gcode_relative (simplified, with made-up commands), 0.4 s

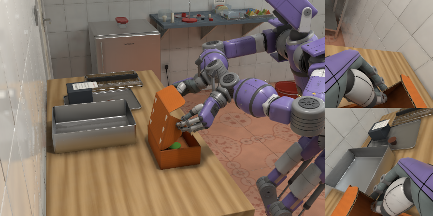R 612 103 164, 70 50 -51, 42 -87 -26, 1, tips 15 38 124, 23 54 125, 7 54 125, -10 42 57. L 581 281 164, 86 -17 -47, -7 -97 22, 0, tips 15 -39 125, 23 -54 125, 7 -54 126, -10 -42 57. Base. Camera 743 1392 752, -8 -90 -43, -100 9 0

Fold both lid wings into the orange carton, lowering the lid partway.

T1 G91 G1 X-24.5 Y-7.2 Z-32.0 A1.3 B-10.2 C3.2 S0.0
T1 M100 (thumb) -1.4 0.7 0.3
T2 G91 G1 X-25.0 Y-2.7 Z-31.4 A5.6 B-13.4 C3.6 S0.0
